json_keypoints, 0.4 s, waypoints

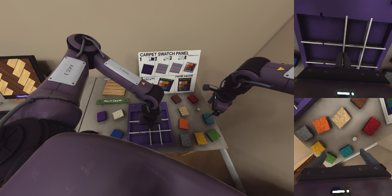R 500 -202 944, 0 0 -100, 100 -4 0, 110. L 321 90 852, -1 1 -100, 43 -90 -1, 3. Base. Head 22 55. Camera 124 27 1435, 54 22 -82, 37 -93 0
{"right": {"points": [499.9, -202.2, 1063.5, 435.3, -199.4, 943.3, 565.2, -204.4, 943.7]}, "left": {"points": [322.2, 89.2, 972.0, 326.5, 79.7, 851.9, 316.5, 100.6, 852.1]}, "base": [0.0, 0.0, 0.000], "head": [0.380, 0.952]}

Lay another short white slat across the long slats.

{"right": {"points": [499.7, -202.6, 1063.5, 435.2, -199.9, 943.3, 565.1, -204.9, 943.8]}, "left": {"points": [320.7, 89.1, 972.4, 329.3, 73.2, 852.4, 313.8, 105.9, 852.4]}, "base": [-0.3, -0.1, 0.000]}
